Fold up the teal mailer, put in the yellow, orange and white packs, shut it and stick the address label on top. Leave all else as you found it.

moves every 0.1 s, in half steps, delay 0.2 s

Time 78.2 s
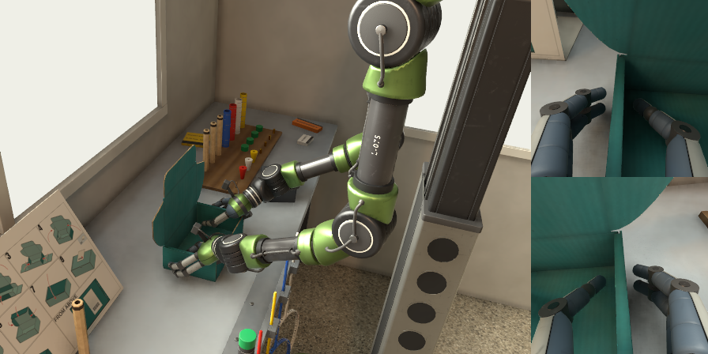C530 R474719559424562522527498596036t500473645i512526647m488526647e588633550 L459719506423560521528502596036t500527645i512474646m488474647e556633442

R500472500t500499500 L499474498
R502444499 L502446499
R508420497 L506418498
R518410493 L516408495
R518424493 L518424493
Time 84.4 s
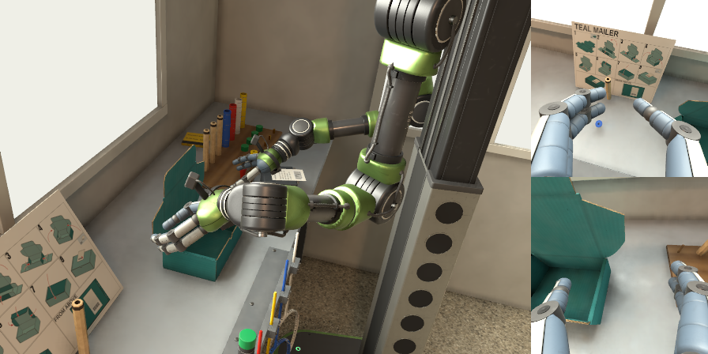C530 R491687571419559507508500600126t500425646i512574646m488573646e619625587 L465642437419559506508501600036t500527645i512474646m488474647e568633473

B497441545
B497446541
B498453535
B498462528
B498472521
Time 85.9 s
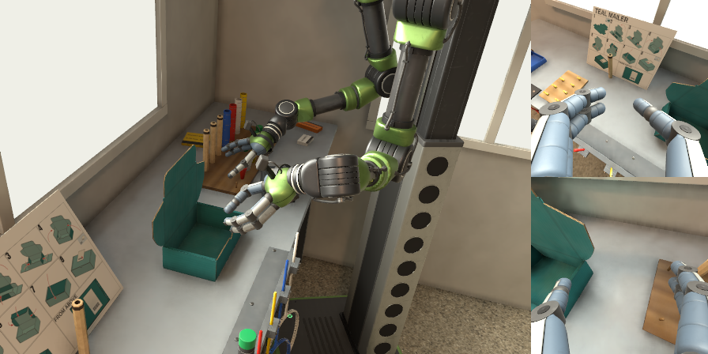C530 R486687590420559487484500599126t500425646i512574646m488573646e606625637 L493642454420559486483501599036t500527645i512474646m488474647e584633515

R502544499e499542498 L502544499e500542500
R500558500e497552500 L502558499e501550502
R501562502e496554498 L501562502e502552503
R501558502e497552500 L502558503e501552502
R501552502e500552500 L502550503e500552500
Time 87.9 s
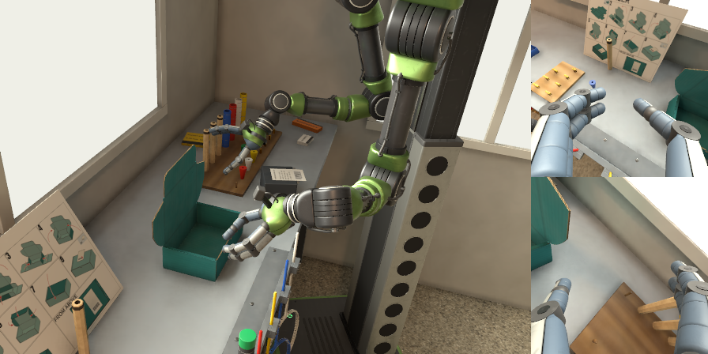C530 R476679605412548493460437567126t500425646i512574646m488573646e603644631 L493660455420559486483501599036t500527645i512474646m488474647e584651515

R464432593582444504500
R464436596581444499500
R463442598582442496500
R463446601581442492500
R464454603578440486500
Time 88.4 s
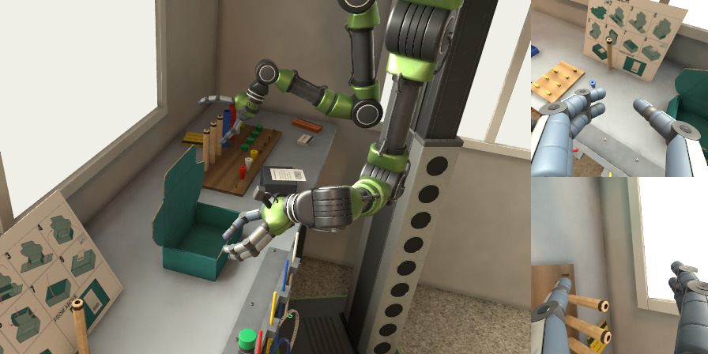C530 R469665622414549487450413506126t500425646i512574646m488573646e591648625 L493660455420559486483501599036t500527645i512474646m488474647e584651515

R464460606579442480500
R464470608577442475500
R465478610578444469500 L503498500
R464490613577446462500
R464504616575448456500
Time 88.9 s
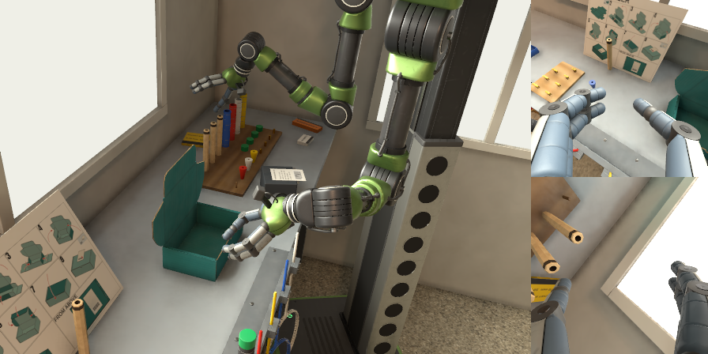C530 R461656647428568485457440433126t500425646i512574646m488573646e563651628 L493660455420559486484501599036t500527645i512474646m488474647e584651515

R464524621571452448500
R466544624568456441500
R469570625557462434500
R472594619546470433500
R476616608532478434500
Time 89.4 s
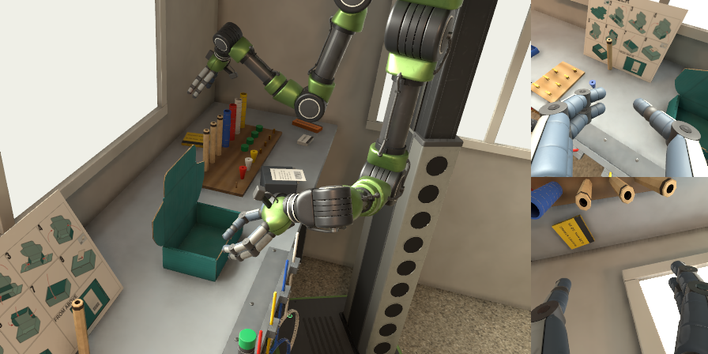C530 R455659670456590504474492404126t500425646i512574646m488573646e548649632 L493659455420559486484501599036t500527645i512474646m488474647e584651515

R481632595519486441500
R487642580501492456500
R492650567486498473500
R494658553473504491500
R496658539467506503500
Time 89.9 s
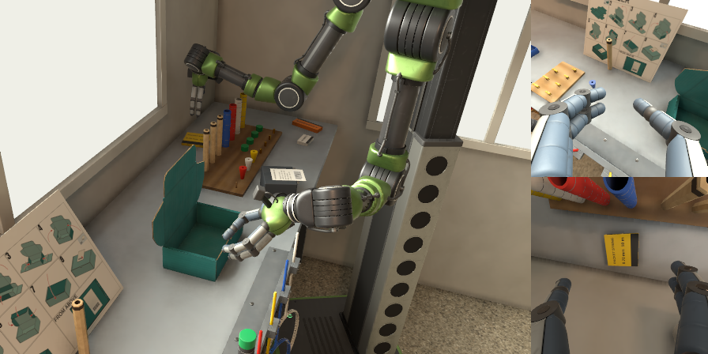C530 R450683693498598521493520402126t500425646i512574646m488573646e532643638 L493659455420559486484501599036t500527645i512474646m488474647e584651515

R493638521471506508500
R492608506481504508500
R492564496489502506500
R496530495495502504500
hold
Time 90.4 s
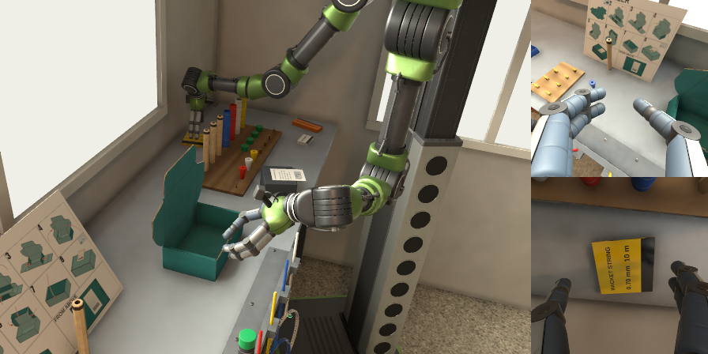C530 R449714701502600502490502401126t500425646i512574646m488573646e523637648 L493659455420559486484501599036t500527645i512474646m488474647e584651515

hold
hold
hold
hold
R502498499
hold
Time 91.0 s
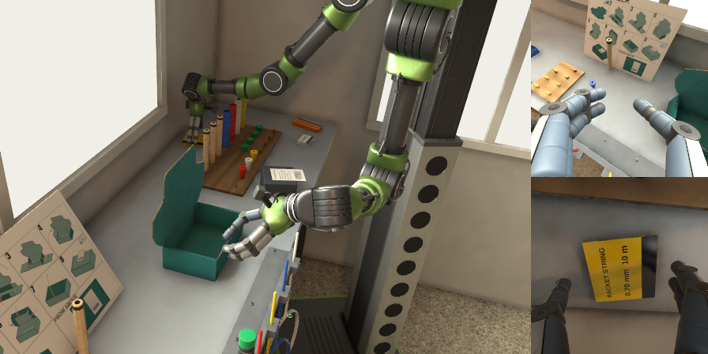C530 R448718701500600500489500401126t500425646i512574646m488573646e521636649 L493659455420559486483501599036t500527645i512474646m488474647e584651515

hold
R499508496t500505500i500494500m500494500
R498520494
R498526494i500495500
R499526496t500504500i500495500m500495500
Rt500504500i500495500m500495500
R502508499t500504500i500495500m500495500
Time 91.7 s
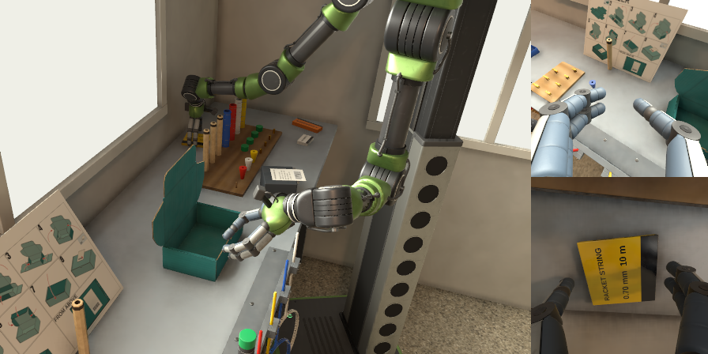C530 R448721700500600500489500401121t500430646i512568647m488567647e520635649 L493659455420559486483501599036t500527645i512474646m488474647e584651515

Rt500504500i500496500m500495500
Rt500504500i500496500m500495500
R503498500t500504500i500495500m500495500
Rt500504500i500495500m500495500
Rt500504500i500495500m500495500
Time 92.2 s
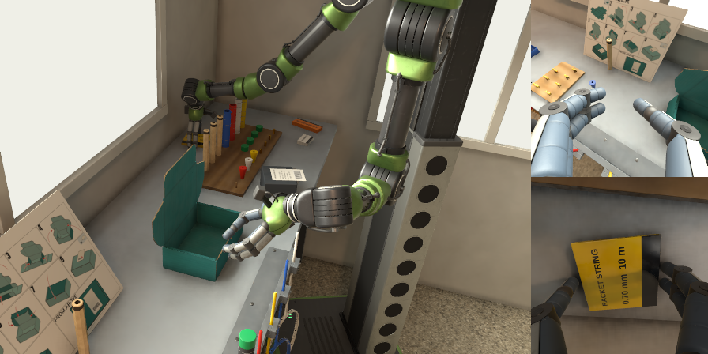C530 R447723700500600500489500401106t500437646i512560647m488559647e518634649 L493659455420559486483501599036t500527645i512474646m488474647e584651515

Rt500504500i500495500m500495500
Rt500504499i500495500m500495500
Rt500499499i500495500m500499500
Rt500500499i500499500m500499500
Rt500504501i500497501m500496501
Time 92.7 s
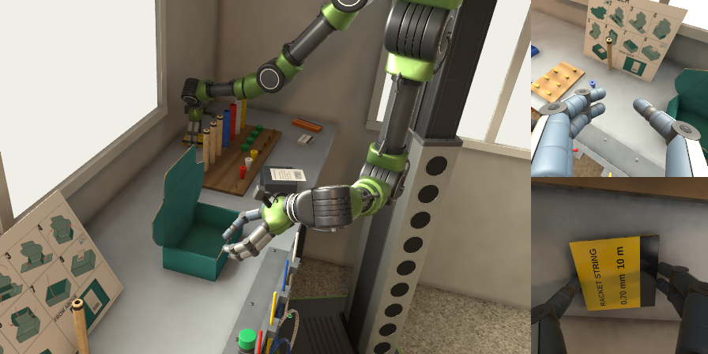C530 R447723700500600500489500401098t500441645i512556646m488555646e518634649 L493659455420559486483501599036t500527645i512474646m488474647e584651515

R503488500t500509502i500495501m500494501
R502472503t500511502i500493501m500492501
R504430517501502502500
R507386535502504503500i500492501m500491501
R519356549501508504500t500509501
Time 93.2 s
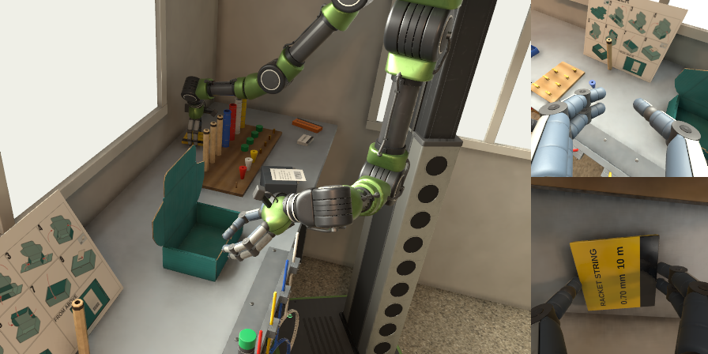C530 R448718701500600500489500401095t500442646i512555647m488554647e520635649 L493659455420559486483501599036t500527645i512474646m488474647e584651515

R532346553501510504500
R551348551501514504500
R566352542501516504500
R587362523501518504500
R604376502502518503500
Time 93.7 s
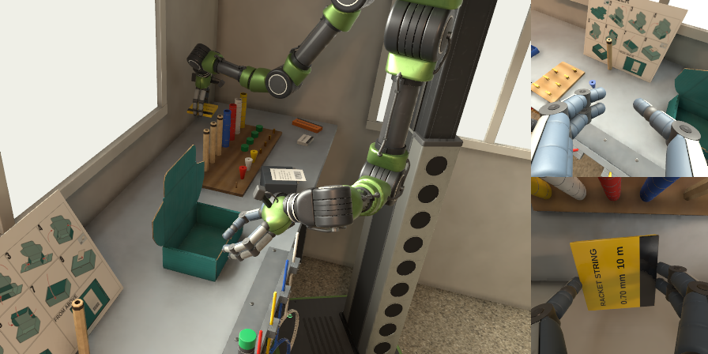C530 R453690711497600501482500402094t500442646i512554647m488554647e526638650 L493659455420559486483501599036t500527645i512474646m488474647e584651515

R619404466501514502500
R628436436500512500500
R627476406499506498500
R618508388498502497500
R605534375498496494500
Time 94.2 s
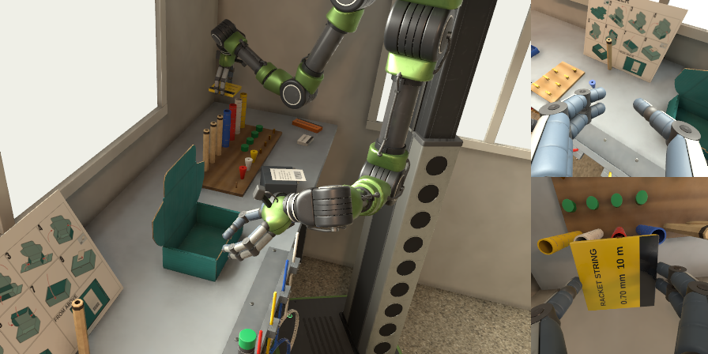C530 R479668704494600503471501404094t500442646i512554647m488554647e544647642 L493659455420559486483501599036t500527645i512474646m488474647e584651515

R594552371498492494500
R583568370498490494500
R573578370496490495500
R560586370496490495500
R550590376496490495500
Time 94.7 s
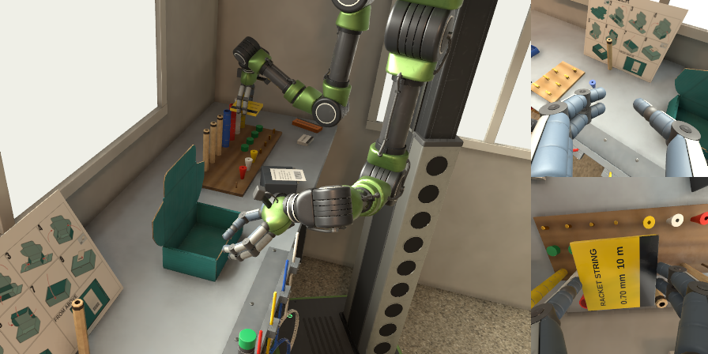C530 R497678679497600502475501403094t500442646i512554647m488554647e565651628 L493659455420559486483501599036t500527645i512474646m488474647e584651515

R531584398496492495500
R513572426498494497500
R502546458
hold
hold
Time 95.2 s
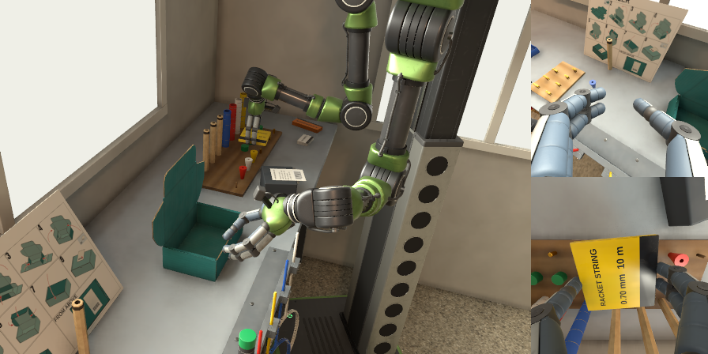C530 R505695657500600501481500402094t500442646i512554647m488554647e585649623 L493659455420559486483501599036t500527645i512474646m488474647e584651515

hold
hold
R501494502 L503494500
R501482502e500482500 L501482502e500482500
R501464502e500464500 L501464502e500464500
R501448502e500450500 L501446502e500450500
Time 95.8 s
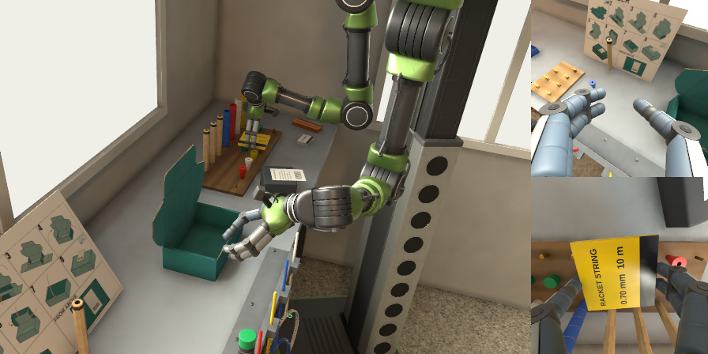C530 R504696655500600500482500402094t500442646i512554647m488554647e586649624 L493659455420559486483501599036t500527645i512474646m488474647e584651515

R503438500e498448501 L503436500e498446497
R503438500e498448501 L503436500e498448497
R503444500e500448500 L503442500e499448498
R501452502e500448500 L501450502e501448502
R501464502e500450500 L501462502e502450503
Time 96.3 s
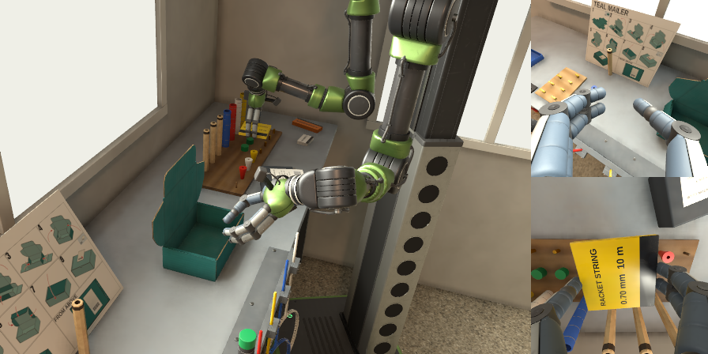C530 R504685655500600500481500402094t500442646i512554647m488554647e586640624 L493647454420559486483501599036t500527645i512474646m488474647e584642515

hold
hold
hold
L503498500
hold
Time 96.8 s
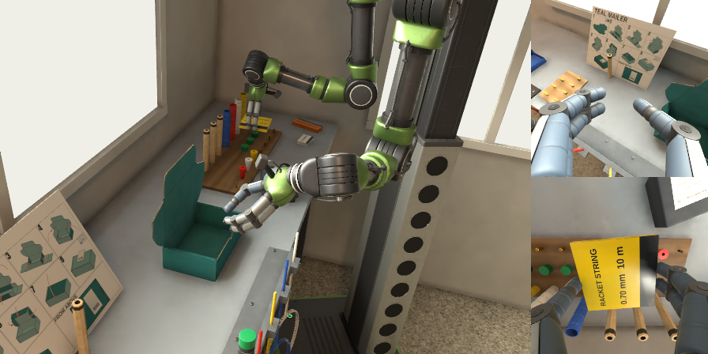C530 R504679655500600500481500402094t500442646i512554647m488554647e586632624 L493642455420559486483501599036t500527645i512474646m488474647e584633515

hold
B500502500
B500508500
B500518500
B501530499
B501540499
R504494489 B501549499
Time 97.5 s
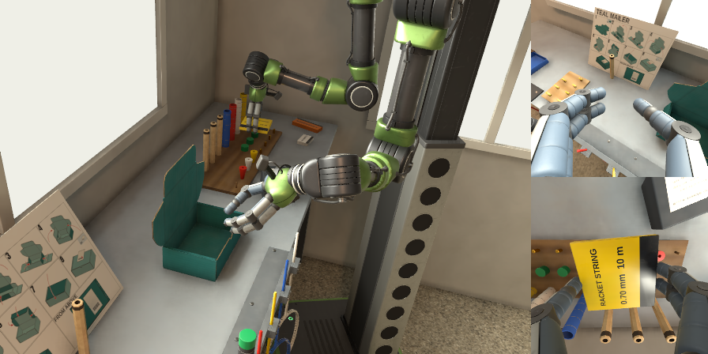C530 R505680652500600499481499402094t500442646i512554647m488554647e586632620 L494641451420559486483501599036t500527645i512474646m488474647e585633512

B501555499
B502559499
B502560499
B501559499
B501556499
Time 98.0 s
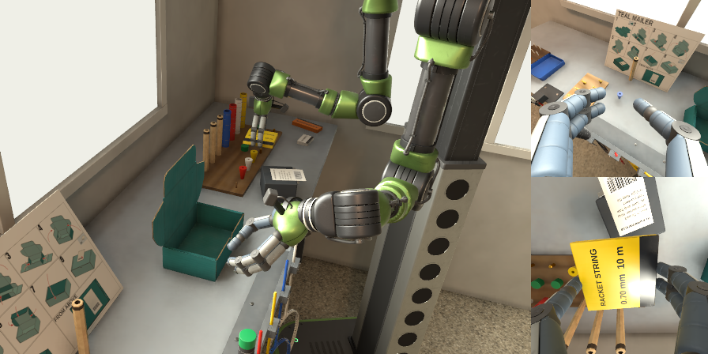C530 R510679619500600500481500402094t500442646i512554647m488554647e591632587 L497642418420559487484501599036t500527645i512474646m488474647e589633478

B501551499
B501544500
B501535500
B501525500
B500514499
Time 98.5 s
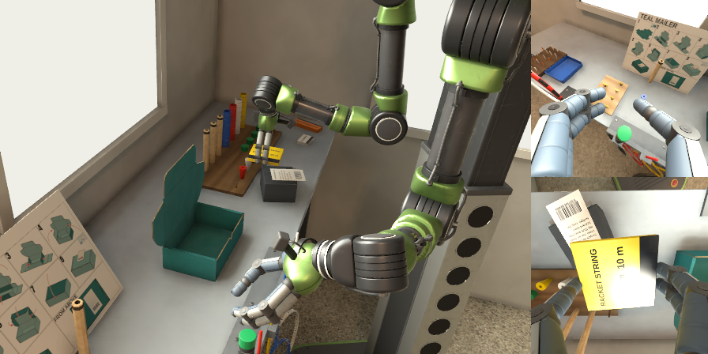C530 R513679594500600500481500402094t500442646i512554647m488554647e594632565 L501642393420559487484500599036t500527645i512474646m488474647e591633456

hold
hold
hold
hold
hold
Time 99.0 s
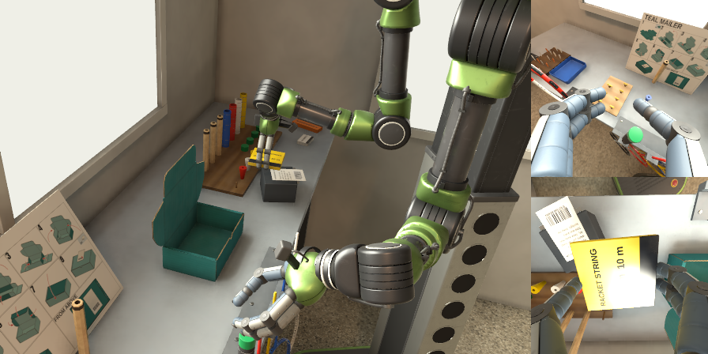C530 R514679591500600500481500402094t500442646i512554647m488554647e595632558 L501642390420559487484501599036t500527645i512474646m488474647e592633449

hold
hold
hold
hold
R484516487497498505500
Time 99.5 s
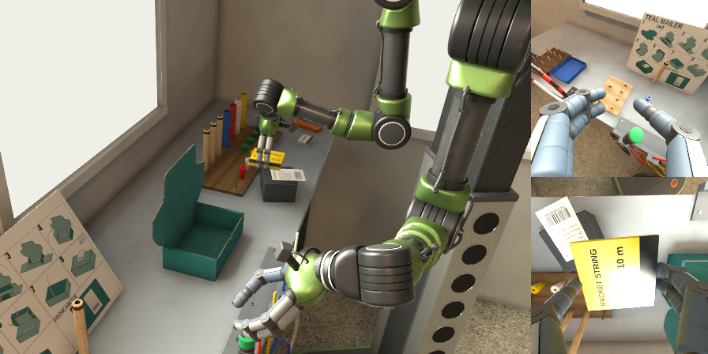C530 R514679590500600500481500402094t500442646i512554647m488554647e595632558 L501642389420559487484501599036t500527645i512474646m488474647e592633449

R464532465496498511500
R435546429492496516500
R414552402491496520500
R401552382489496522500
R398550372491498517500
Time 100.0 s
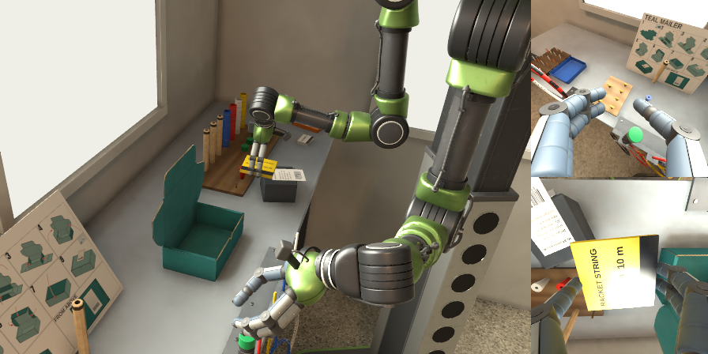C530 R507685582494600497482496402094t500442646i512554647m488554647e594632559 L501642389420559487484501599036t500527645i512474646m488474647e592633449

R397544365493500511500
R401540359497504502500
R406534353503510490500
R414530354505516481500
R429524372508516475500
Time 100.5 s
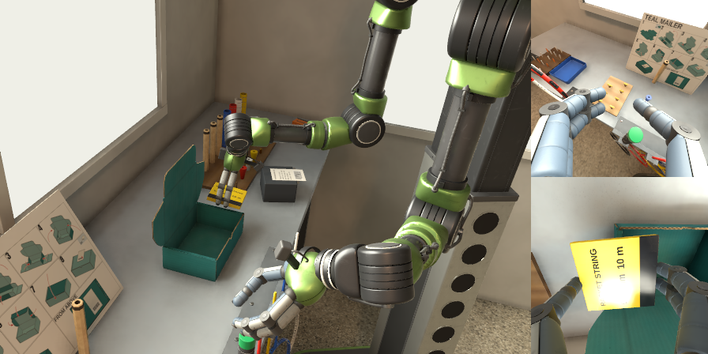C530 R482696551487599494482492402094t500442646i512554647m488554647e570633559 L501642389420559487484501599036t500527645i512474646m488474647e592633449

R449520400508514478500
R473510440506508485500
hold
hold
hold
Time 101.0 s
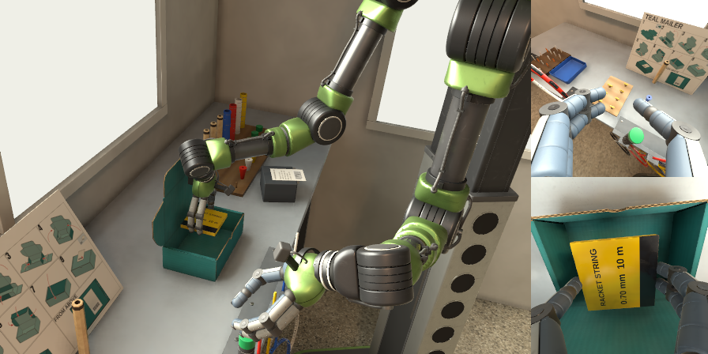C530 R472700531500600501472501404094t500442646i512554647m488554647e545627547 L501642389420559487484501599036t500527645i512474646m488474647e592633449

hold
hold
hold
hold
R500500503
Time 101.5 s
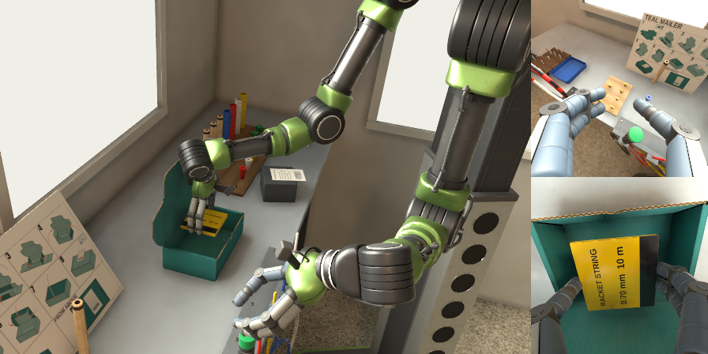C530 R472700531500600500472500404094t500442646i512554647m488554647e545627547 L501642389420559487484501599036t500527645i512474646m488474647e592633449

R501500504
hold
hold
hold
R503514500
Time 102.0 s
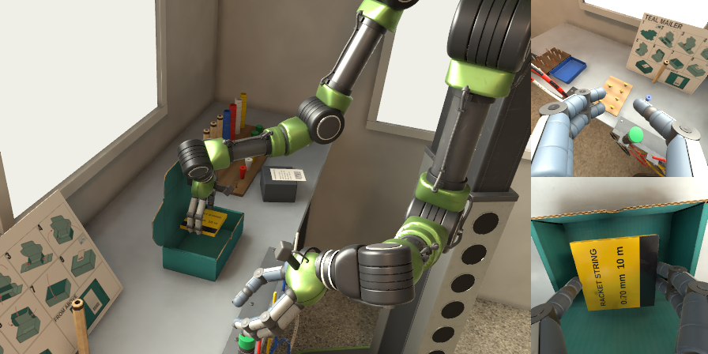C530 R472700531500600500472500404094t500442646i512554647m488554647e545627547 L501642389420559487484501599036t500527645i512474646m488474647e592633449

R503532500
R503556500
R501572502
R501584502
R501584502
R501564502
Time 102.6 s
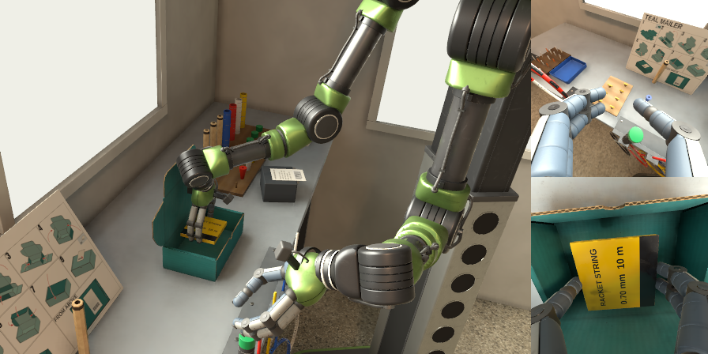C530 R472710531500600500473500404094t500442646i512554647m488554647e541625545 L501642389420559487484501599036t500527645i512474646m488474647e592633449

R501540502
R501518502
hold
R504500502
hold
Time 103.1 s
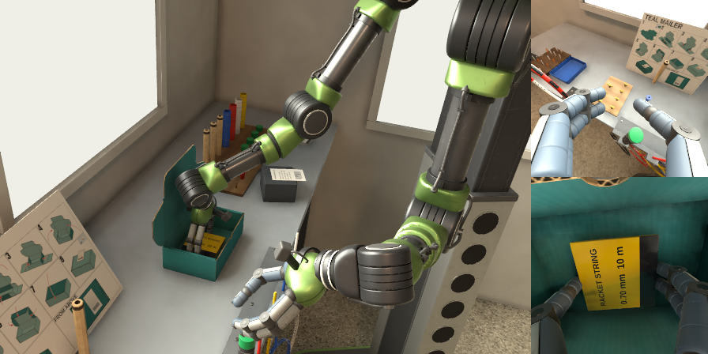C530 R471722531500600500473500404094t500442646i512554647m488554647e535622543 L501642389420559487484501599036t500527645i512474646m488474647e592633449

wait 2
Rt500505501i500497500m500496500
Rt500499500i500500501m500500501
Rt500498500i500502500m500502500
Rt500497500i500503500m500503500
Rt500497500i500503500m500503500
Rt500492500i500509500m500509500
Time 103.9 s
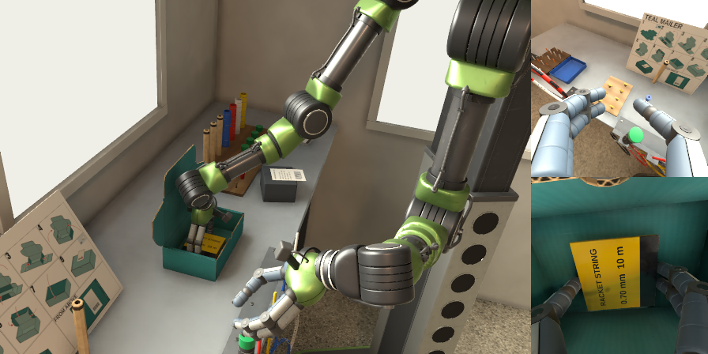C530 R472722531500600500472500404098t500440646i512556647m488556647e536622543 L501642389420559487484501599036t500527645i512474646m488474647e592633449

Ri500509500m500510500
Rt500495500
Ri500504499
hold
R501492502
R501482502
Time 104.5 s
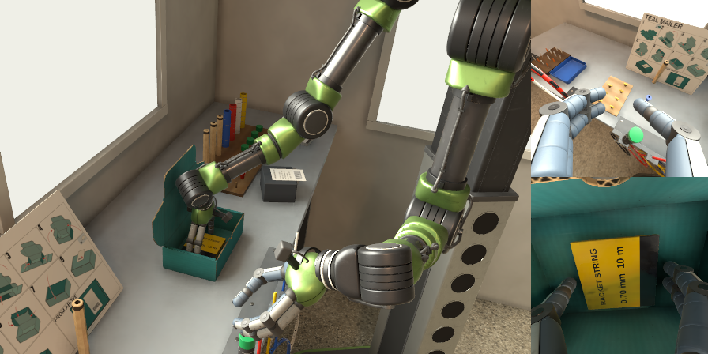C530 R472722531500600500472500404117t500432646i512565647m488566647e536622543 L501642389420559487484501599036t500527645i512474646m488474647e592633449

R505458506497498500500
R512424516496496501500
R524398530493494501500
R536390558484492500500
R548396589476492499500
